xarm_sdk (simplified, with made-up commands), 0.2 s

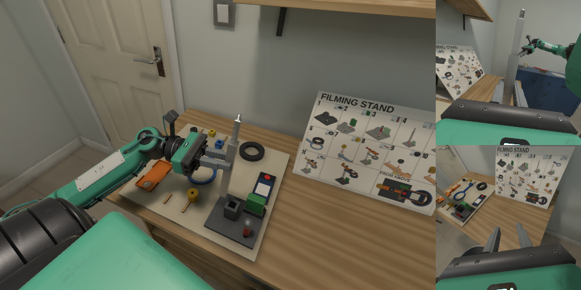R 441 -290 274, 55 55 -62, 71 -71 0, 36. L 411 216 240, 25 -97 3, -97 -25 0, 19. Base. Head 34 42. Camera 121 47 600, 61 42 -67, 56 -83 0
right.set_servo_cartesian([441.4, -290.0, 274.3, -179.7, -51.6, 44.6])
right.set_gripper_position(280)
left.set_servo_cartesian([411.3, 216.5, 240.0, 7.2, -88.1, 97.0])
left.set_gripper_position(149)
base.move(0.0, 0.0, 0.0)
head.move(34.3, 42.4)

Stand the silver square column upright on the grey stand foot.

right.set_servo_cartesian([441.3, -289.9, 274.3, -179.7, -51.6, 44.6])
left.set_servo_cartesian([407.7, 205.1, 242.3, 1.5, -83.9, 98.2])
left.set_gripper_position(0)
base.move(0.1, -0.1, 0.0)
